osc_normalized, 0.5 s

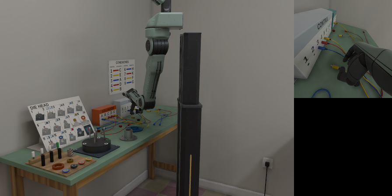R 250 -628 40, 24 -24 -94, -70 -71 0, 10, tips 22 36 129, 24 77 130, 8 52 89, -13 48 80. Base. Camera 132 1633 586, 1 -98 -18, -100 -1 0

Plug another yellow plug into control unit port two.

[0.075, -0.072, -0.238, 0.002, 0.001, -0.017, 0.82, 0.000, 0.000, 0.000, 0.000, 0.000, 0.000, 0.000, 0.000, 0.000, 0.000, 0.000, 0.000, 0.000, 0.000, 0.000]
